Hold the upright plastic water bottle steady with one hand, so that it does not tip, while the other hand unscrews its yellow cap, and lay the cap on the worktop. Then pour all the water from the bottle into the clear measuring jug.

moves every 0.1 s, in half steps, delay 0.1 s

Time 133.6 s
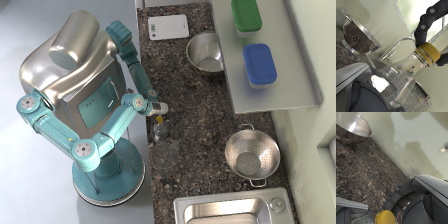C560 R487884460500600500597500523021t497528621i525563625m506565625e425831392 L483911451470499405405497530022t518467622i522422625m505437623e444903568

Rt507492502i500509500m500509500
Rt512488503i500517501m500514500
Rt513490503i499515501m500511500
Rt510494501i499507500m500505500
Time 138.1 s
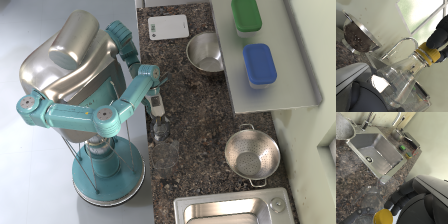C560 R487883459500600500521500402027t515524624i524567626m506566626e441828425 L483911451470499405405496530024t517468622i522421625m505437623e445903568

Rt500505499i499497499m500498499
Rt501510498i499493499m500495498
hold
Rt501510498i499493499m500493498
Rt500511498i499493498
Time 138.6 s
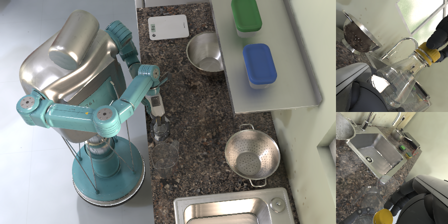C560 R487883459500600500521500402025t516525624i524566626m506565625e441828425 L483911451470499405405496530024t517468622i522421625m505437623e445903568

hold
Ri499493498
Rt501512497 Lt495486496i499505500
hold
R500502500500496500500t501513497
R500502500500480500500i499492498
R502500499500460500500t501514496m499493497
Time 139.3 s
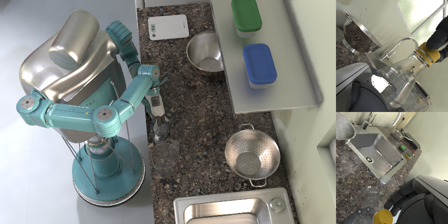C560 R487884459500600500522500402025t516526624i524566626m507565625e441828425 L483911451470499405405496530024t517468622i521421625m505437623e444903568

R502500499500436500500i499491497m499492497
R502502499500418500500t501515496
R500502500500408500500e471502426
R500500500501406502500e466530417
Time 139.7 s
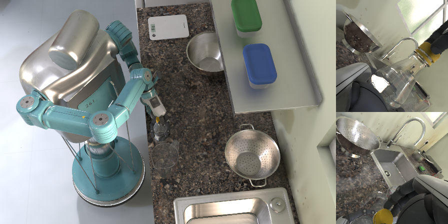C560 R487884459500600500560500420024t516526624i524566625m506564625e438825416 L483911451470499405405496530024t517468622i521421625m505437623e444903568

R501500502501406502500e460540416
R502502499500406500500
R500502500500406500500
R500502500501406502500
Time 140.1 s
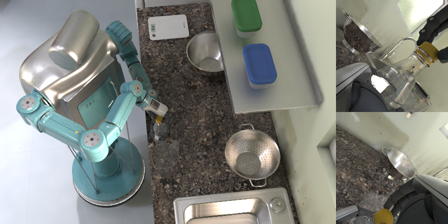C560 R487883459500600500597500477024t516526624i524566625m505564625e430830399 L483911451470499405405496530024t517468622i521421625m505437623e444903568

R500502500501406502500
R502502499502408499500e473504470
R502502499502424499500
R502502499502446499500
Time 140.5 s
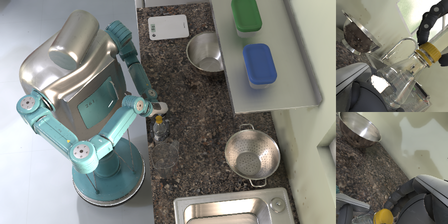C560 R487883459500600500590500543024t516526624i524566625m505564625e423831390 L483911451470499404405496530024t516468622i521421625m505437623e444903568

R503502501500470500500
hold
R500502500
hold
